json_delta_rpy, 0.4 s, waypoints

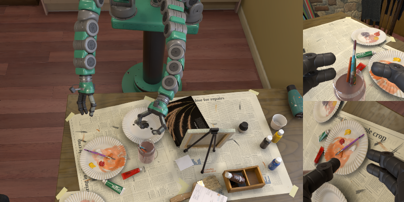R 881 -281 175, 69 8 -72, -45 -73 -51, 38, tips 0 -29 146, 12 27 147, -12 27 146. L 979 10 211, 87 -38 -32, -43 -90 -11, 46, tips 0 32 130, 12 -31 130, -12 -31 130. Camera 1603 33 1365, -56 -1 -83, -7 100 3

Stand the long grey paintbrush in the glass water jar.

{"right": {"position": {"x": -0.2, "y": -0.4, "z": 0.0}, "rotation": {"roll": 0.0, "pitch": 0.0, "yaw": -0.1}, "thumb": {"thumb_x": 0.0, "thumb_y": -0.1, "thumb_z": 0.0}, "index": {"index_x": 0.0, "index_y": 0.5, "index_z": 0.0}, "middle": {"middle_x": 0.0, "middle_y": 0.1, "middle_z": -0.1}}, "left": {"position": {"x": -34.0, "y": 14.1, "z": 17.3}, "rotation": {"roll": -0.3, "pitch": 5.4, "yaw": 1.9}, "thumb": {"thumb_x": 0.0, "thumb_y": 0.0, "thumb_z": -0.3}, "index": {"index_x": 0.0, "index_y": -0.2, "index_z": -0.1}, "middle": {"middle_x": 0.0, "middle_y": -0.2, "middle_z": -0.1}}}
